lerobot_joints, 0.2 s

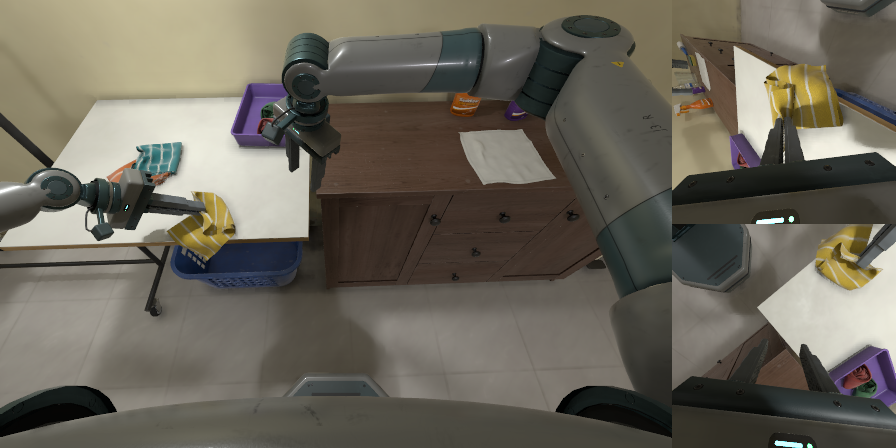R joints 90 12 -94 99 82 -79 -48, 581 71 958, 12 11 -99, 68 71 17, 59. L joints 54 76 -79 108 109 -31 -139, 558 338 864, 37 -62 -69, -35 59 -72, 4. Torso joints 730. Base. Head 0 56. Camera 127 3 1443, 56 0 -83, 0 -100 0
{"right_j1.pos": 89.6, "right_j2.pos": 11.7, "right_j3.pos": -94.2, "right_j4.pos": 98.9, "right_j5.pos": 81.9, "right_j6.pos": -78.9, "right_j7.pos": -47.7, "right_grip.pos": 46, "left_j1.pos": 53.9, "left_j2.pos": 75.9, "left_j3.pos": -79.0, "left_j4.pos": 108.2, "left_j5.pos": 109.1, "left_j6.pos": -31.4, "left_j7.pos": -139.2, "left_grip.pos": 3, "t1.pos": 730.0, "forward.pos": 0.0, "left.pos": 0.0, "turn_left.pos": 0.0, "pan.pos": 0.0, "tilt.pos": 56.0}

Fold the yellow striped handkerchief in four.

{"right_j1.pos": 91.6, "right_j2.pos": 17.4, "right_j3.pos": -96.9, "right_j4.pos": 108.9, "right_j5.pos": 77.6, "right_j6.pos": -80.5, "right_j7.pos": -51.5, "right_grip.pos": 48, "left_j1.pos": 53.9, "left_j2.pos": 75.8, "left_j3.pos": -79.3, "left_j4.pos": 108.0, "left_j5.pos": 109.2, "left_j6.pos": -31.3, "left_j7.pos": -139.4, "left_grip.pos": 4, "t1.pos": 730.9, "forward.pos": 0.1, "left.pos": 0.0, "turn_left.pos": 0.0, "pan.pos": 0.2, "tilt.pos": 55.8}
